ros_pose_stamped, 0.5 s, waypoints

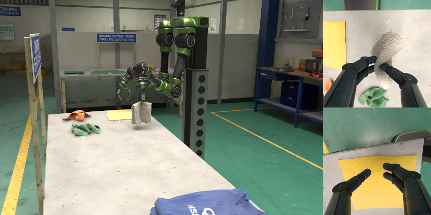R 471 -121 902, 0 0 -100, -100 8 0, 26, tips 0 -22 145, 12 21 146, -12 21 146. L 465 387 977, 0 -18 -98, 5 98 -18, 4, tips 0 13 144, 12 -8 147, -12 -8 145. Base. Camera 1016 2356 1441, -32 -92 -23, -94 33 1
right_pose: {position: {x: 0.4706, y: -0.1206, z: 0.9022}, orientation: {x: -0.680, y: 0.733, z: -0.001, w: 0.002}}
right_gripper: {position: 0.0260}
right_thumb: {thumb_x: 0.0000, thumb_y: -0.0221, thumb_z: 0.1454}
right_index: {index_x: 0.0115, index_y: 0.0211, index_z: 0.1464}
right_middle: {middle_x: -0.0115, middle_y: 0.0210, middle_z: 0.1465}
left_pose: {position: {x: 0.4650, y: 0.3869, z: 0.9771}, orientation: {x: 0.024, y: 0.995, z: -0.093, w: 0.000}}
left_gripper: {position: 0.0039}
left_thumb: {thumb_x: 0.0000, thumb_y: 0.0128, thumb_z: 0.1442}
left_index: {index_x: 0.0115, index_y: -0.0085, index_z: 0.1467}
left_middle: {middle_x: -0.0115, middle_y: -0.0081, middle_z: 0.1454}
base: {forward: 0.0000, left: 0.0000, turn_left: 0.000}

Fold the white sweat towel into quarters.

right_pose: {position: {x: 0.4706, y: -0.1204, z: 0.9022}, orientation: {x: -0.680, y: 0.733, z: -0.001, w: 0.002}}
right_gripper: {position: 0.0261}
right_thumb: {thumb_x: 0.0000, thumb_y: -0.0219, thumb_z: 0.1453}
right_index: {index_x: 0.0115, index_y: 0.0210, index_z: 0.1463}
right_middle: {middle_x: -0.0115, middle_y: 0.0208, middle_z: 0.1465}
left_pose: {position: {x: 0.4623, y: 0.4230, z: 0.9792}, orientation: {x: 0.023, y: 0.997, z: -0.067, w: 0.001}}
left_gripper: {position: 0.0000}
left_thumb: {thumb_x: 0.0000, thumb_y: -0.0109, thumb_z: 0.1309}
left_index: {index_x: 0.0115, index_y: 0.0127, index_z: 0.1360}
left_middle: {middle_x: -0.0115, middle_y: 0.0089, middle_z: 0.1372}
base: {forward: -0.0001, left: 0.0000, turn_left: 0.000}
